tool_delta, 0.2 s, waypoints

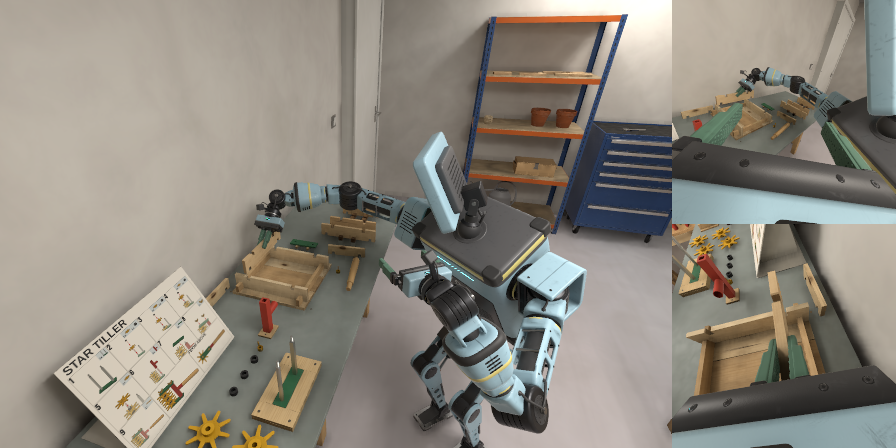R -309 778 1244, -27 64 -72, -94 0 35, 13. L 167 521 757, -33 7 94, 94 2 33, 110. Base. Camera 927, -1 48 88, 100 1 0

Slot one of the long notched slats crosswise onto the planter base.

R495503514501501499487 L500501500500500500500 B500500500
